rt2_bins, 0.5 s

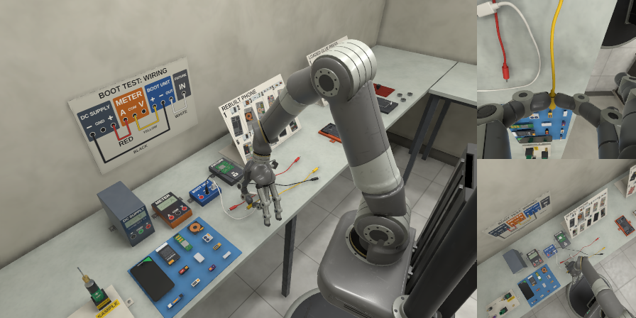R 458 -34 905, 1 34 -94, -97 25 8, 4, tips 0 -20 158, 30 94 177, 0 7 162, -30 94 176. Base. Camera 84 592 1721, 43 -64 -63, -85 -52 -6

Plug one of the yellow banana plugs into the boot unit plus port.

0 139 194 158 93 138 185 255 128 131 126 128 126 129 128 124 124 128 127 128 128 128 128
